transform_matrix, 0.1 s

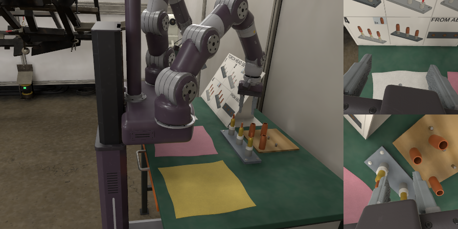R 418 49 951, -1 0 -100, 90 -44 -1, 40. L 295 367 1077, 47 3 -88, -12 -99 -9, 94. Base. Camera -97 -981 1414, 17 90 -41, 99 -16 4
right matrix: 0.442 0.897 -0.010 0.418 0.897 -0.442 -0.003 0.049 -0.007 -0.007 -1.000 0.951; gripper: 0.040
left matrix: 0.874 -0.117 0.471 0.295 -0.147 -0.989 0.028 0.367 0.462 -0.094 -0.882 1.077; gripper: 0.094
base: 0.000 0.000 0.000

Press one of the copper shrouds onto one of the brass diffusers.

right matrix: 0.569 0.822 -0.005 0.438 0.822 -0.569 -0.003 0.043 -0.005 -0.002 -1.000 0.939
left matrix: 0.874 -0.117 0.471 0.295 -0.147 -0.989 0.028 0.367 0.462 -0.094 -0.882 1.076
